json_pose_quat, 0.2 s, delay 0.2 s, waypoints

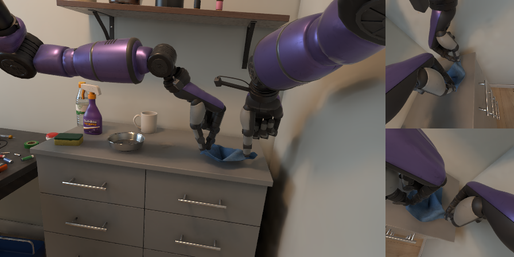R 857 179 230, -3 -2 -100, 83 56 -3, 0, tips 27 73 215, 29 96 218, 12 79 109, -18 75 98, -39 73 89. L 739 280 237, 8 -1 -100, -98 20 -8, 0, tips 26 -70 219, 29 -91 220, 11 -79 109, -18 -74 98, -39 -73 89. Camera 153 -371 553, 60 75 -29, 79 -60 8
{"right": {"position": [0.857, 0.179, 0.230], "rotation": [0.008, -0.468, -0.884, 0.014], "gripper": 0.000, "thumb": [0.027, 0.073, 0.215], "index": [0.029, 0.096, 0.218], "middle": [0.012, 0.079, 0.109], "ring": [-0.018, 0.075, 0.098], "little": [-0.039, 0.073, 0.089]}, "left": {"position": [0.739, 0.280, 0.237], "rotation": [0.026, -0.633, 0.773, -0.028], "gripper": 0.000, "thumb": [0.026, -0.070, 0.219], "index": [0.029, -0.091, 0.220], "middle": [0.011, -0.079, 0.109], "ring": [-0.018, -0.074, 0.098], "little": [-0.039, -0.073, 0.089]}}

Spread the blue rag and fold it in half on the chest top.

{"right": {"position": [0.824, 0.171, 0.306], "rotation": [0.059, -0.462, -0.878, 0.114], "thumb": [0.029, 0.090, 0.209], "index": [0.031, 0.080, 0.211], "ring": [-0.018, 0.076, 0.097], "little": [-0.038, 0.074, 0.089]}, "left": {"position": [0.703, 0.280, 0.310], "rotation": [0.053, -0.636, 0.767, -0.063], "thumb": [0.029, -0.099, 0.208], "index": [0.034, -0.064, 0.209], "middle": [0.011, -0.078, 0.110], "ring": [-0.018, -0.075, 0.098], "little": [-0.038, -0.072, 0.090]}}
